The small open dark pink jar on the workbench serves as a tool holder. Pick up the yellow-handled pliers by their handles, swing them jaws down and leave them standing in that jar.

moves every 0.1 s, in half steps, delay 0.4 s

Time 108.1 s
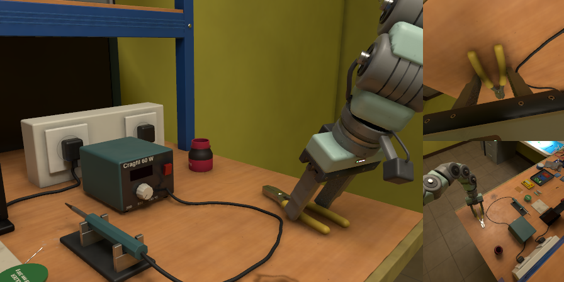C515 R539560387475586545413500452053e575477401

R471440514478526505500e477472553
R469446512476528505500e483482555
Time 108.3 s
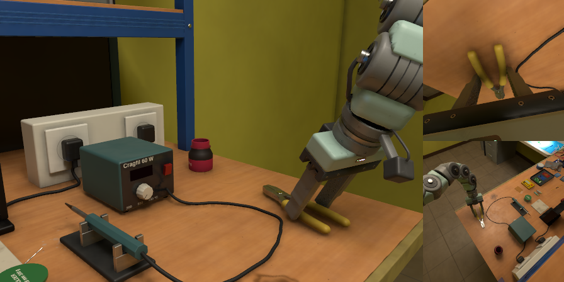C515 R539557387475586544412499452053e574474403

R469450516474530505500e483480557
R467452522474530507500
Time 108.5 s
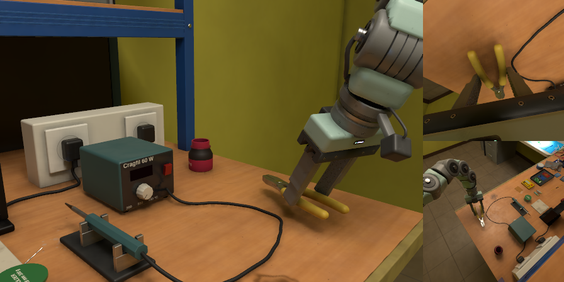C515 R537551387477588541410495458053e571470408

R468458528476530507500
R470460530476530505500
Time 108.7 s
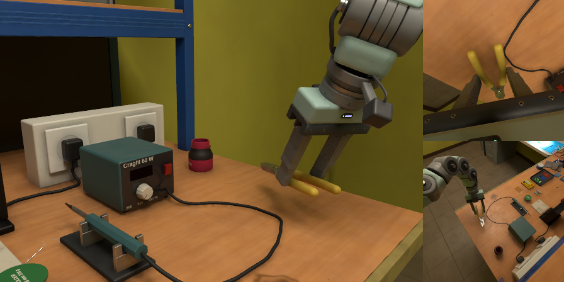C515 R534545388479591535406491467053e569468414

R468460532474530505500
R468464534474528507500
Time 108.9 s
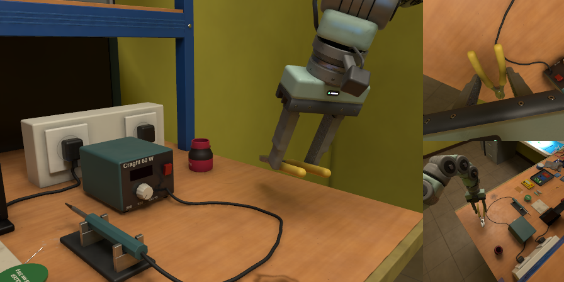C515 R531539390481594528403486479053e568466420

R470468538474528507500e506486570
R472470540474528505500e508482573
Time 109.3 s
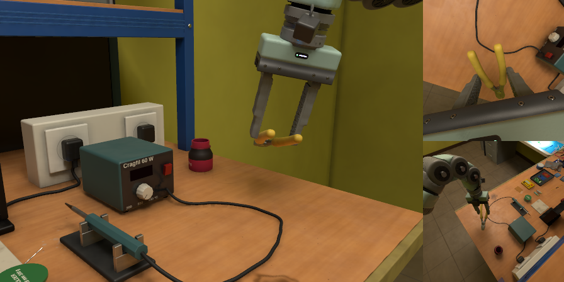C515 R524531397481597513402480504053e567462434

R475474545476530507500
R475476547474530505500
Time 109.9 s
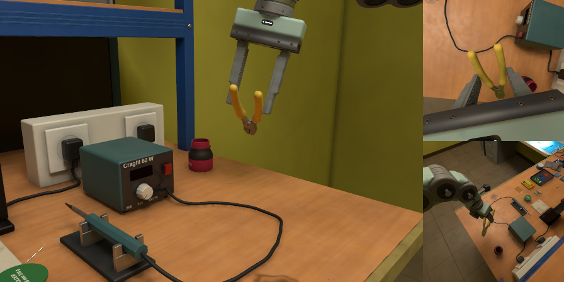C515 R516522410476597492411481541053e572460456

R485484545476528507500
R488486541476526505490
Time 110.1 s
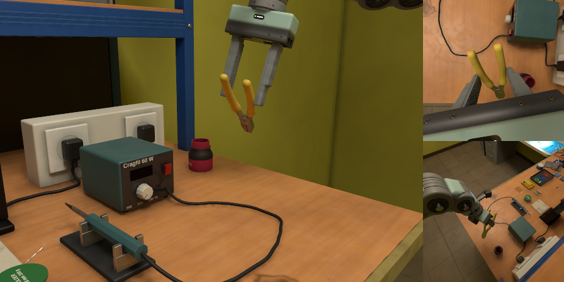C515 R513519416473595485416484551053e576461462

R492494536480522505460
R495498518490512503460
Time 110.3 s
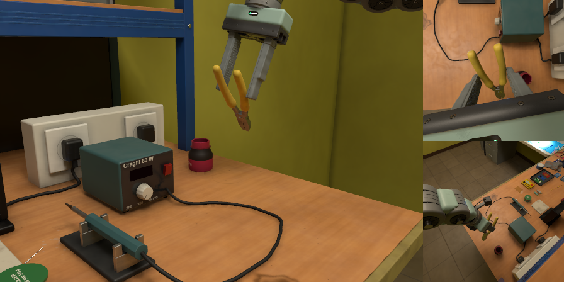C515 R511517421469593479422488562053e580462467

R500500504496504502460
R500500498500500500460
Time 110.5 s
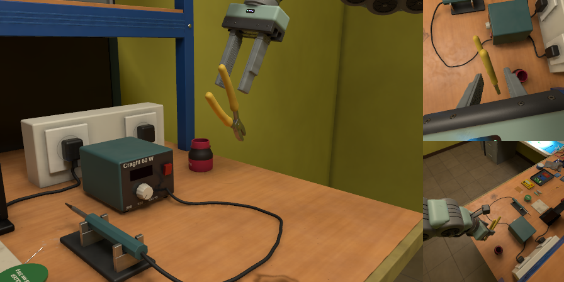C515 R510516426465590474429492570043e584463470

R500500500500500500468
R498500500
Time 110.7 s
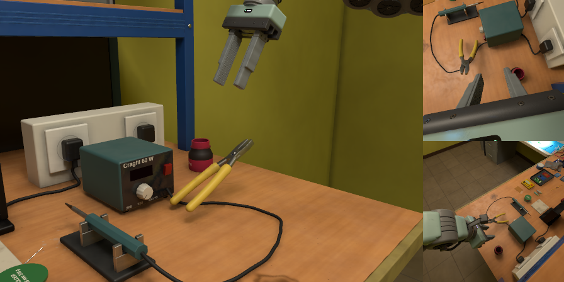C515 R509515429461588471435496576043e586464472

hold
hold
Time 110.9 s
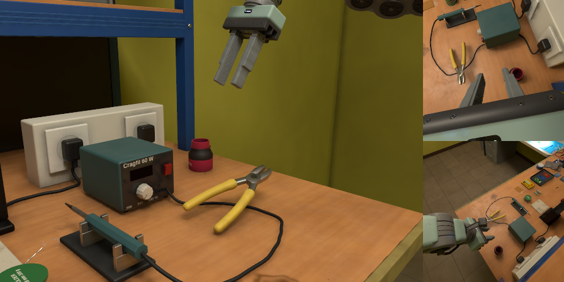C515 R509515429461587471435496576028e586464472

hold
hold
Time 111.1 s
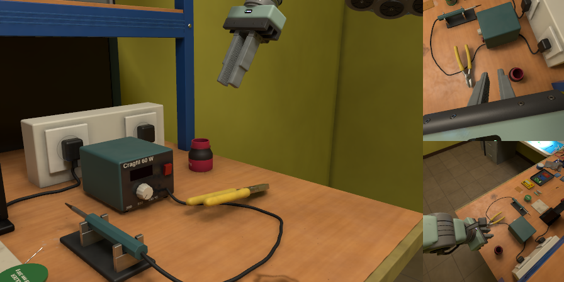C515 R509515429461587471435496576010e586464472

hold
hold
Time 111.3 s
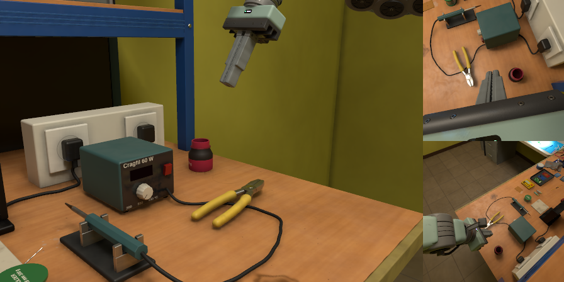C515 R509515429461587471435496576000e586464472

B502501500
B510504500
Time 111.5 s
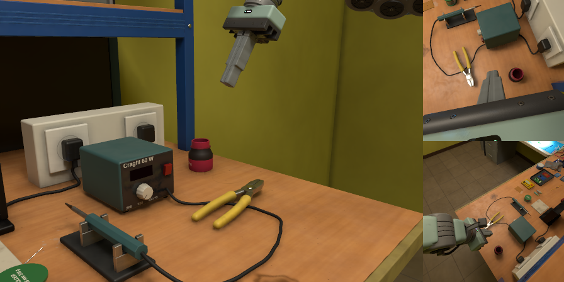C515 R509515429461587471435496576000e586464472

B521509500
B532514500
B542518500
B550521500
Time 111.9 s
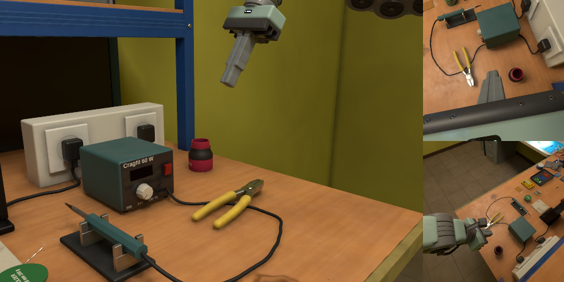C515 R508515429461587471435496576000e586464471

B555523500
B557524500
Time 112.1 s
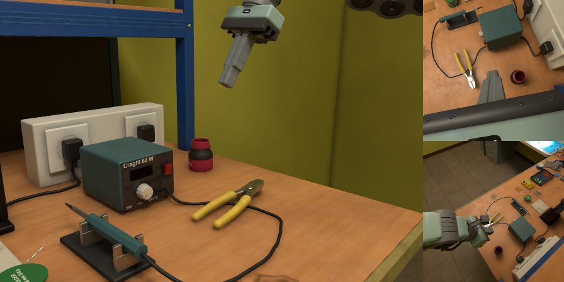C515 R506515423461587471435496576000e583464464

B557524500
B555523500
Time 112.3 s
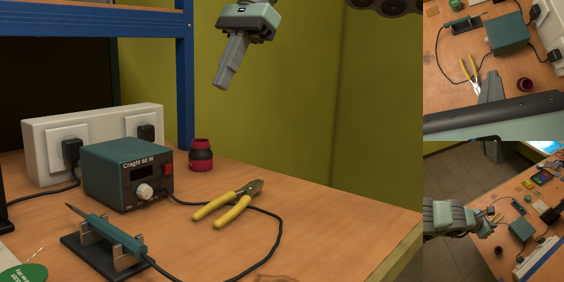C515 R502515413461587471435496576000e579464453

B550521500
B542518500
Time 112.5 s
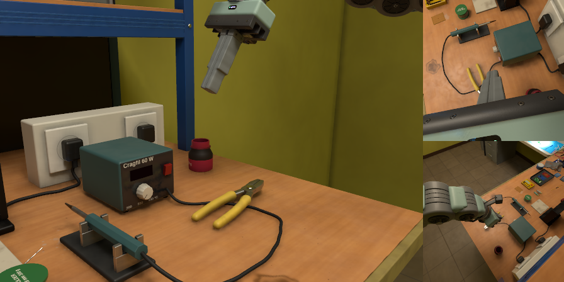C515 R497515400461587471435496576000e574464440

B533514500
B523510500
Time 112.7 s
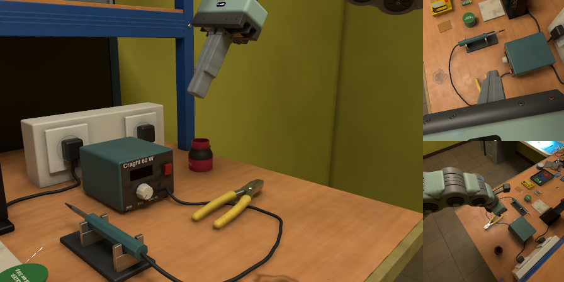C515 R492515387461587471435496576000e569464427

B511505500
hold
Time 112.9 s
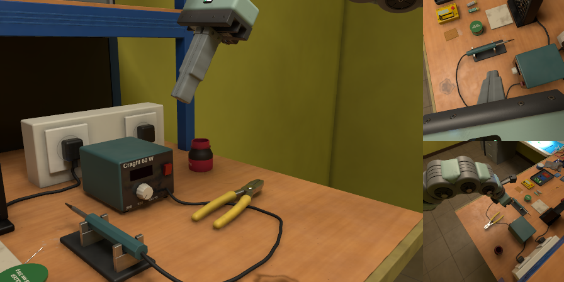C515 R488515376461587471435496576000e565464417

hold
hold
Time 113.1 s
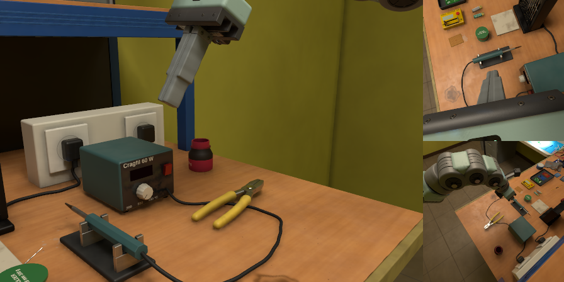C515 R485515369461587471435496576000e563464412

hold
R502502502500500500540
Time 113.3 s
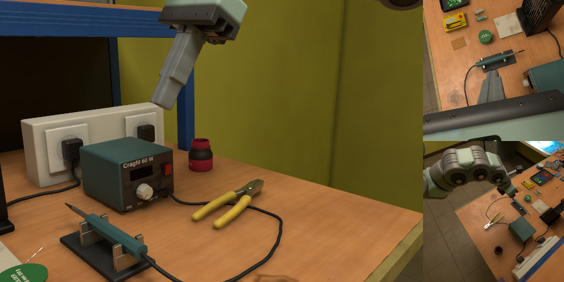C515 R485515368461587471435496576000e563464411

R507516510504498498540
R515530519508498494540
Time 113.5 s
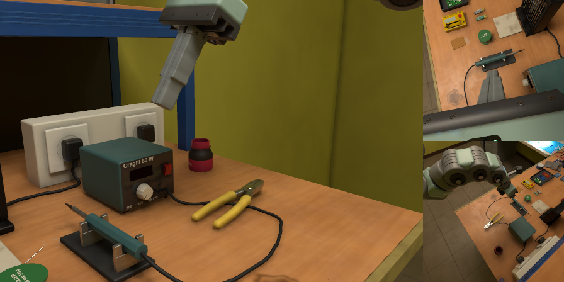C515 R485515368461587471435496576000e563464411

R519538523515496487540
R523540525521496481540
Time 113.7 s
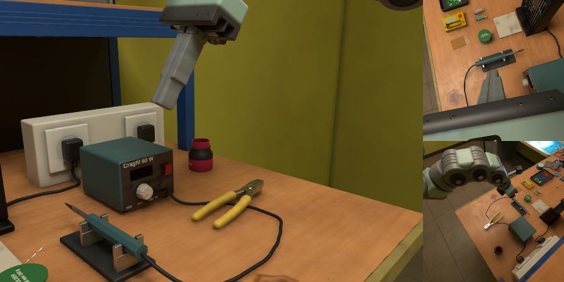C515 R485515368461587471435496576000e563464411

R521538525525494479540
R527540526527494476540
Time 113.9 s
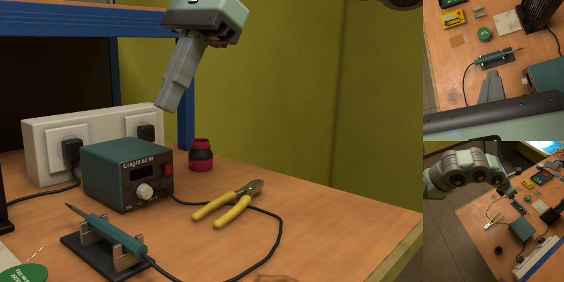C515 R486518370463589473435495575000e564465411

R527540526528496474540
R527540526528496474540
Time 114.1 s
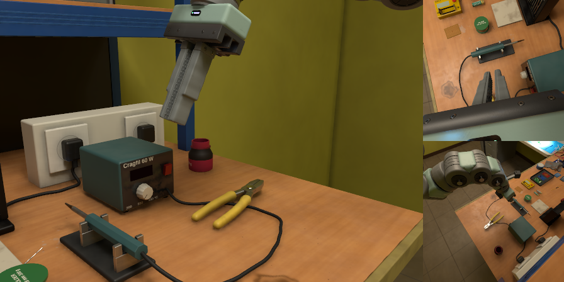C515 R489523373469593479433494574018e561464410

R525538523527494476540
R525536523527494476500
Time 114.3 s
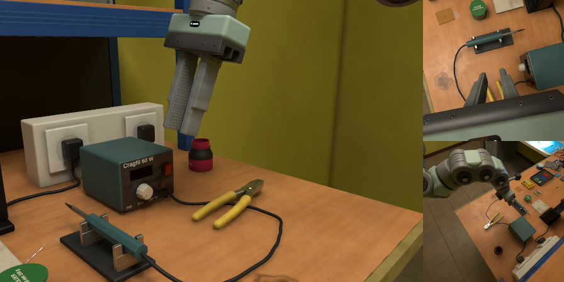C515 R491527376477597487431493572036e557463408

R525534523528496474500
R523534519528494474500
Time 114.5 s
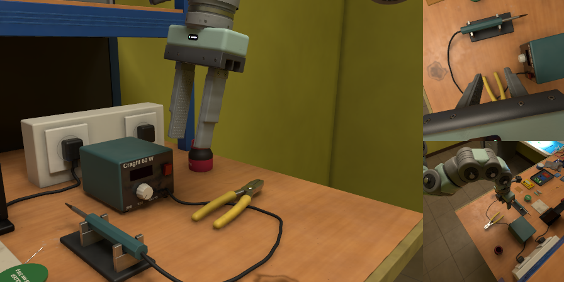C515 R494532378487599497429493570054e553463404

R525534519526494473500
R523532517526494473500
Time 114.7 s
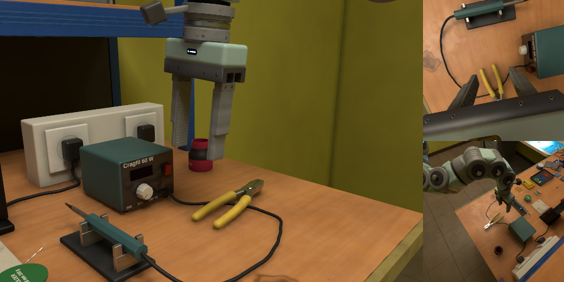C515 R497536381496600506427493567072e549464400

R519528515524496473500
R517524511523496475500e462508428
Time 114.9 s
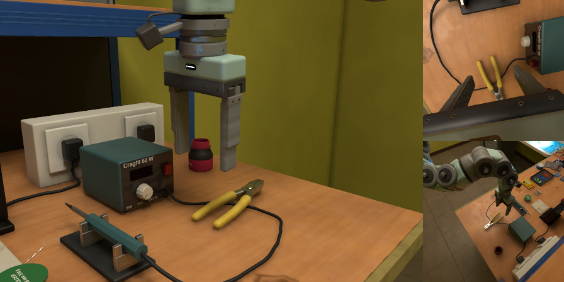C515 R500540383505599516425494565085e545464395

R513522511519496479500e470506436
R512522509515496485500e479510443
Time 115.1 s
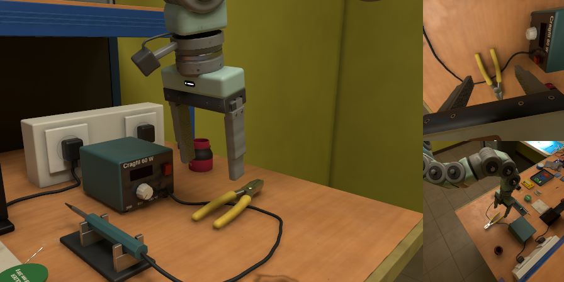C515 R502543386514596524423495563085e541466389

R510524507511496489500e487512455
R510522507508498494500e498516470
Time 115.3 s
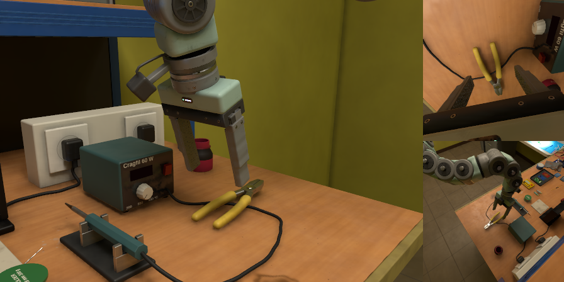C515 R504546387523592532422498562085e537467382

R504514504504500498500
hold
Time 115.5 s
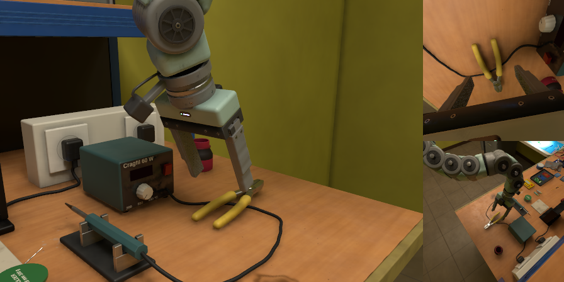C515 R505548388528588537421500561085e534468376

hold
hold
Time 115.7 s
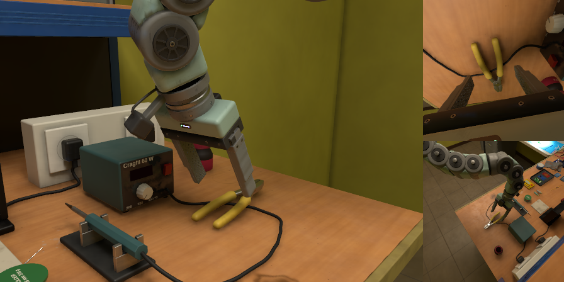C515 R506550389530587539420500560085e534469374

R502512502500500500494
R504522506500500500488
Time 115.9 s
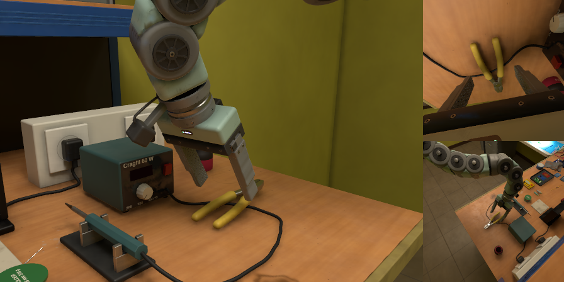C515 R507552389531586541420500560085e534470371

R506528506
R504530506500500500482
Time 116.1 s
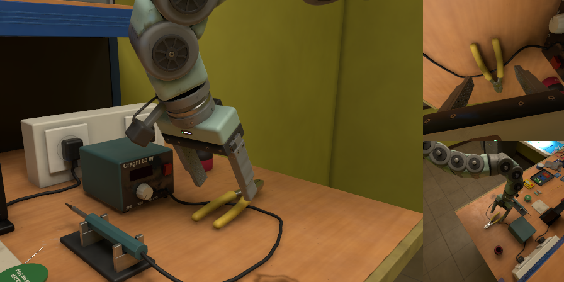C515 R507552389531586541420500560085e534470372

R504526504
R502518500
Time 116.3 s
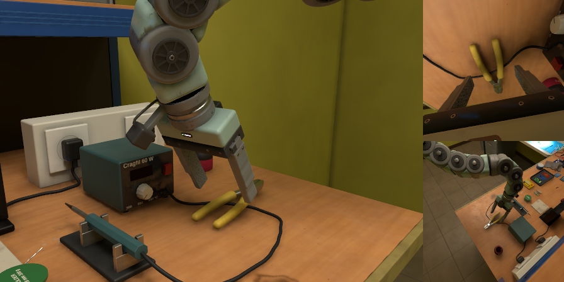C515 R507554389531586541420500560085e534471371

hold
R500504500
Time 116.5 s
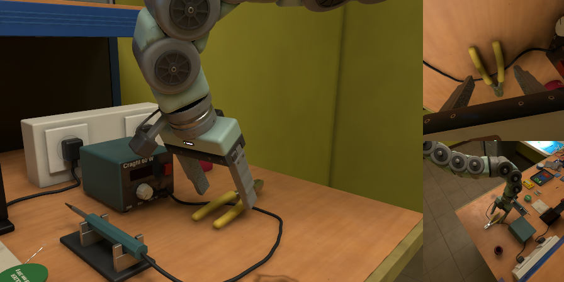C515 R508557390531586541420500561072e534473370

R500500500500500500460
R500500500500500500460
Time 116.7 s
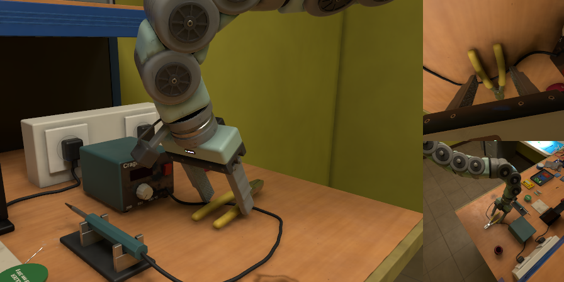C515 R508559391531586541420500560067e534474369

R500500500500500500460
R500500502500500500490
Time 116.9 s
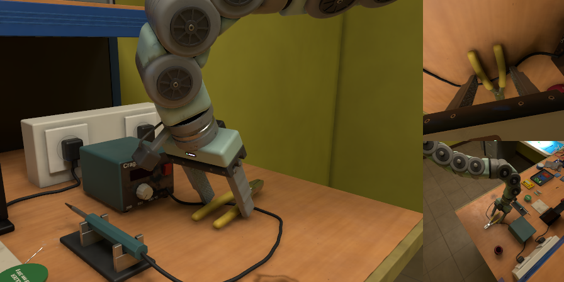C515 R508560391531586541420500560067e534474369

R500500502500500500490
R500500502500500500490
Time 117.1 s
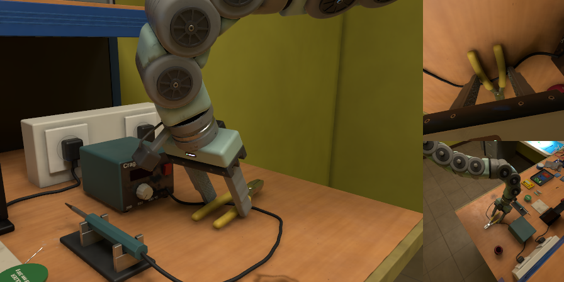C515 R508560390531586541420500560054e534474369

hold
hold
R500500500
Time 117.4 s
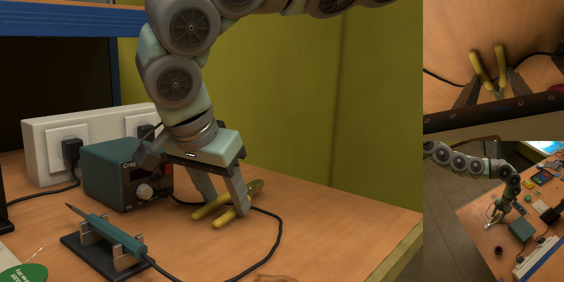C515 R508560391531586541420500560054e534474369

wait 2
R498480502500500502500
R494456504498502504500
R487438513493508512500
R485428521489516519500
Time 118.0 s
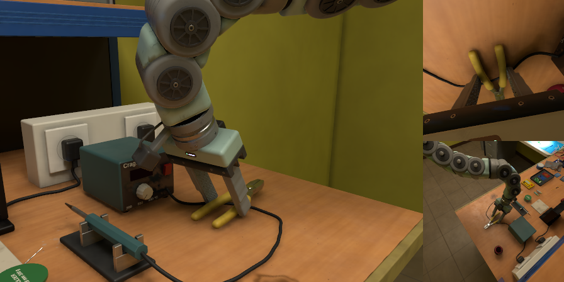C515 R508560391531586541420500560054e534474369

R484432529487518523500
R482436529485520525500
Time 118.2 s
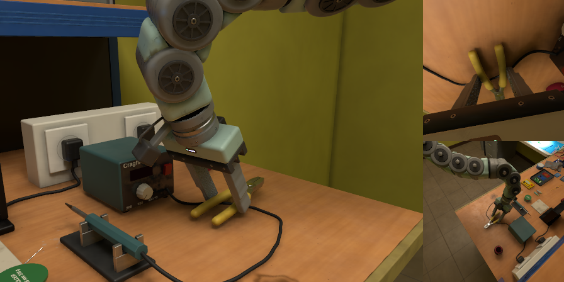C515 R507555391529587540420499560054e535472373

R484444531485520525500
R486450535484520527500e546476581
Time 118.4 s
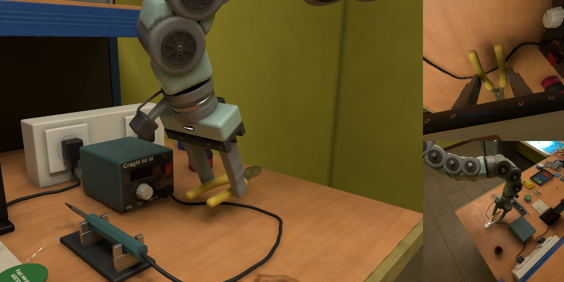C515 R506548393525590535424496565054e537467382

R486454535484520527500e554494573
R486454539484520529500e554498567
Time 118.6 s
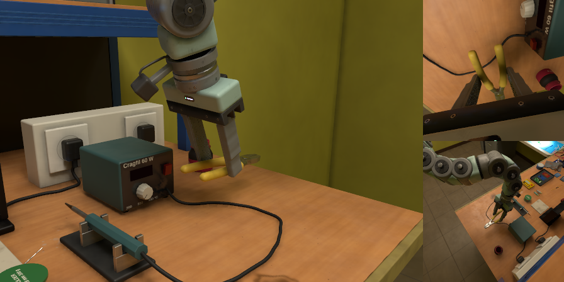C515 R504541395518594529429492570054e541462392

R484456543482522529500e558492565
R488462543482522529500
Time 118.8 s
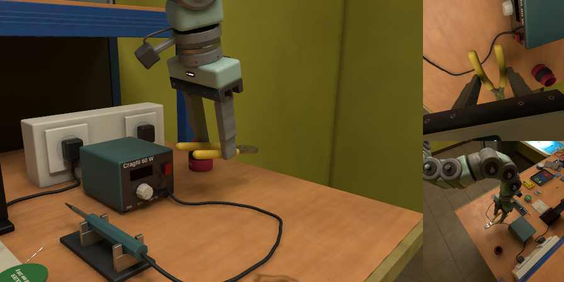C515 R502536399510597523435489575054e546459401

R492464544484520529500
R496468544484520529500e570506546
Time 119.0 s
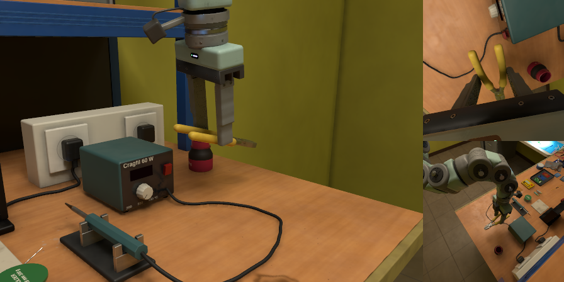C515 R501531403501599517442487581054e551459408

R496470544484520529500e572514538
R500472544484520529500e572518530
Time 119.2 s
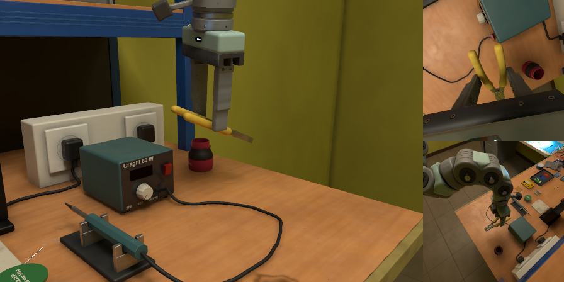C515 R499527407492599510450487586054e558458414

R502476542484520529500e577516524
R502478540484520529500e577514520
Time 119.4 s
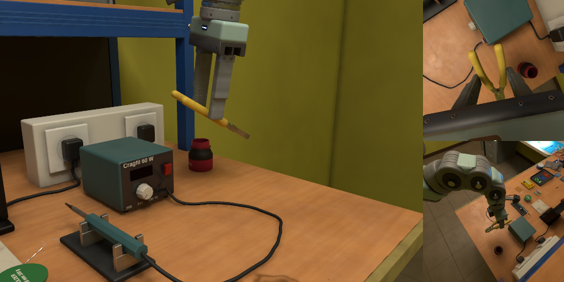C515 R499523412482598506458487590054e565458419

R506482536484520527500
R508484535486518527500
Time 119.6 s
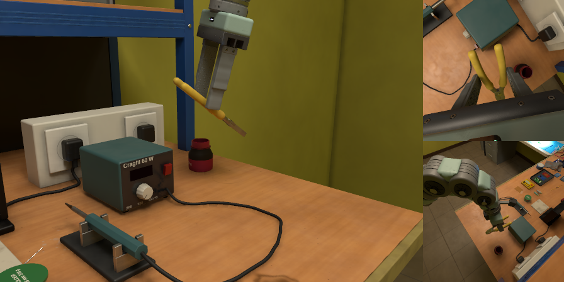C515 R499521417472596502466488593054e573460423

R510486529489516525500
R511490521489514519500
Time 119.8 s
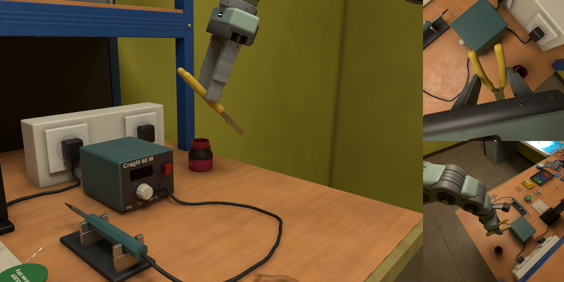C515 R499518421462592499475491596054e581462425

R507494516491510516500
R505496514495508512500
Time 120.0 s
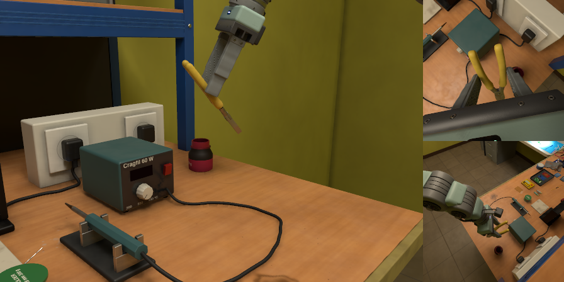C515 R499516425453588497482494598054e588463426

R504498508498504506500
hold
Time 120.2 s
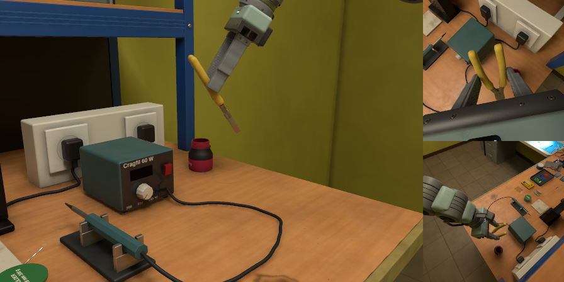C515 R501515427446584496488497599054e594465425

hold
R483498511500500504500
